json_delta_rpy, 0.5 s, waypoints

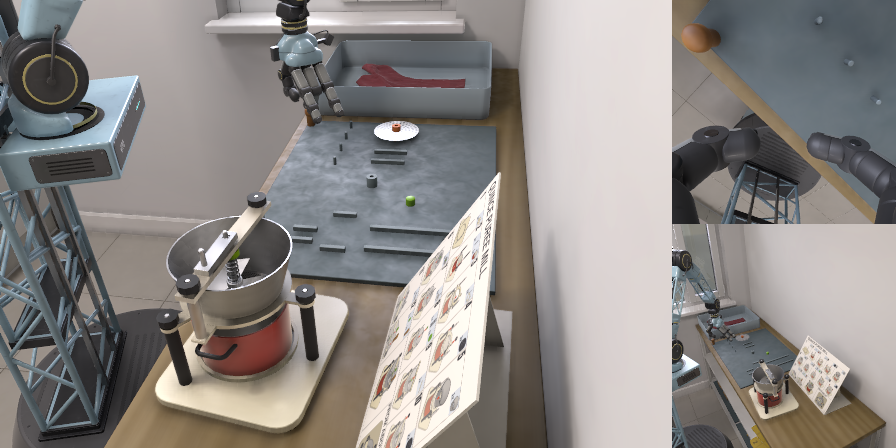R 540 237 126, -1 0 -100, 44 -90 -1, 38, tips 0 -32 158, 30 123 159, 0 29 160, -30 125 157. Base. Camera 494 -1171 711, 6 83 -56, 99 -12 -7

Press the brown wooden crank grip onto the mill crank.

{"arm": {"position": {"x": 26.4, "y": 118.9, "z": -39.5}, "rotation": {"roll": 0.0, "pitch": -0.6, "yaw": 23.6}, "thumb": {"thumb_x": 0.0, "thumb_y": -0.5, "thumb_z": 0.0}, "index": {"index_x": 0.0, "index_y": 2.5, "index_z": -2.4}, "middle": {"middle_x": 0.0, "middle_y": 0.1, "middle_z": -0.1}, "ring": {"ring_x": 0.0, "ring_y": 0.1, "ring_z": -0.1}}}
